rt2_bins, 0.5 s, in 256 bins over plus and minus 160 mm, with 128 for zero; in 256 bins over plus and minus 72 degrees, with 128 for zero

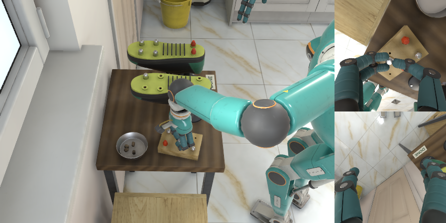R 420 -16 260, 0 0 -100, 0 100 0, 126, tips 0 -75 146, 12 74 147, -12 74 147. L 339 490 60, 0 0 -100, 94 -35 0, 5, tips 0 13 129, 12 -10 131, -12 -8 131. Base. Camera -38 994 971, 41 -48 -77, -76 -65 1

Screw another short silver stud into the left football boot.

0 128 128 128 128 128 128 0 128 128 128 128 128 128 128 128 128 130 128 202 128 127 208 255 128 127 128 128 129 127 128 129 128 128 128 128
